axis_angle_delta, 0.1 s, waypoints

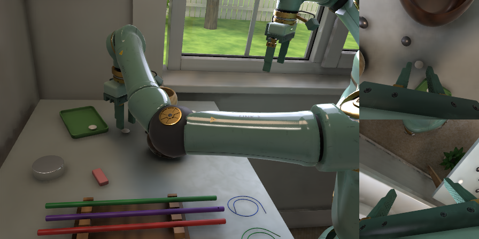R 449 -153 175, 0 0 -100, 0 100 0, 110. L 684 242 36, 0 0 -100, -1 100 0, 34. Camera 177 749 437, 49 -73 -48, -80 -59 8

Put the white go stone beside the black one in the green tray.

right position: 0.0 0.0 0.0
left position: 0.1 0.0 -1.8; rotation: 0.17 -0.67 -0.72 0.5
